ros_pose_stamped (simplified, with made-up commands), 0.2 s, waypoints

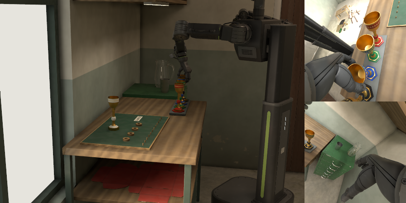R 441 -341 1184, 0 0 -100, 97 26 0, 81, tips 13 -10 103, 18 89 104, 3 90 105, -11 90 102, -24 88 86. L 488 137 943, 34 -3 -94, 94 -8 34, 52, tips 14 -7 104, 20 -71 105, 5 -71 105, -9 -35 50, -18 -34 45. Base. Camera -1011 2184 1394, 63 -74 -23, -76 -65 1
right_pose: {position: {x: 0.4412, y: -0.3409, z: 1.1842}, orientation: {x: -0.609, y: -0.793, z: 0.000, w: 0.001}}
right_gripper: {position: 0.0806}
right_thumb: {thumb_x: 0.0126, thumb_y: -0.0104, thumb_z: 0.1033}
right_index: {index_x: 0.0177, index_y: 0.0890, index_z: 0.1043}
right_middle: {middle_x: 0.0033, middle_y: 0.0896, middle_z: 0.1053}
right_ring: {ring_x: -0.0105, ring_y: 0.0899, ring_z: 0.1022}
right_little: {little_x: -0.0237, little_y: 0.0878, little_z: 0.0858}
left_pose: {position: {x: 0.4881, y: 0.1367, z: 0.9428}, orientation: {x: 0.726, y: 0.666, z: 0.116, w: 0.129}}
left_gripper: {position: 0.0519}
left_thumb: {thumb_x: 0.0138, thumb_y: -0.0066, thumb_z: 0.1045}
left_index: {index_x: 0.0200, index_y: -0.0711, index_z: 0.1052}
left_middle: {middle_x: 0.0050, middle_y: -0.0711, middle_z: 0.1054}
left_ring: {ring_x: -0.0087, ring_y: -0.0348, ring_z: 0.0502}
left_little: {little_x: -0.0184, little_y: -0.0342, little_z: 0.0453}
base: {forward: 0.0000, left: 0.0000, turn_left: 0.000}

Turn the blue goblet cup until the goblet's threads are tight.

right_pose: {position: {x: 0.4412, y: -0.3408, z: 1.1843}, orientation: {x: -0.609, y: -0.793, z: 0.000, w: 0.001}}
right_thumb: {thumb_x: 0.0125, thumb_y: -0.0103, thumb_z: 0.1033}
left_pose: {position: {x: 0.4891, y: 0.1371, z: 0.9433}, orientation: {x: 0.619, y: 0.766, z: 0.134, w: 0.109}}
left_gripper: {position: 0.0549}
left_thumb: {thumb_x: 0.0128, thumb_y: -0.0046, thumb_z: 0.1045}
left_index: {index_x: 0.0200, index_y: -0.0731, index_z: 0.1052}
left_middle: {middle_x: 0.0050, middle_y: -0.0731, middle_z: 0.1054}
left_ring: {ring_x: -0.0087, ring_y: -0.0346, ring_z: 0.0494}
left_little: {little_x: -0.0177, little_y: -0.0342, little_z: 0.0446}
base: {forward: 0.0000, left: 0.0001, turn_left: 0.000}
